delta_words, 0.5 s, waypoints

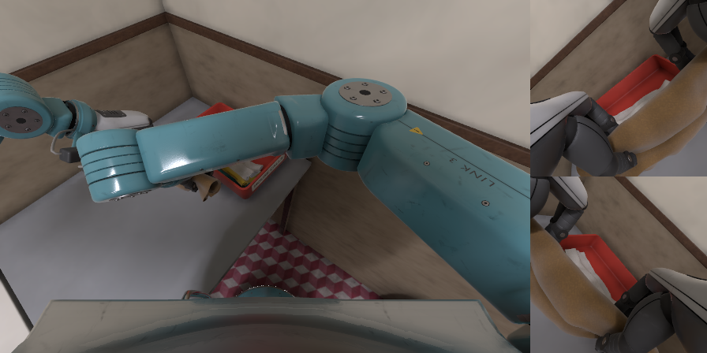R -140 376 243, -4 100 4, 38 -2 92, 14, tips 16 18 125, 24 48 125, 4 47 126. L -266 375 310, 6 100 -1, -56 3 -83, 3, tips 15 -28 124, 22 -46 124, 4 -45 125. Base. Head 0 57. Camera 554, 0 84 54, 100 0 0

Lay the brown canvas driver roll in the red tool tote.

R right 75 down 33 away 151 tipaway 2 cw 10 tipright 1 close 13t501524495i496489495m501494497 L right 89 down 34 away 173 tipaway 2 cw 11 tipright 1 close 3t501484496i498510495m500505497 B500500500
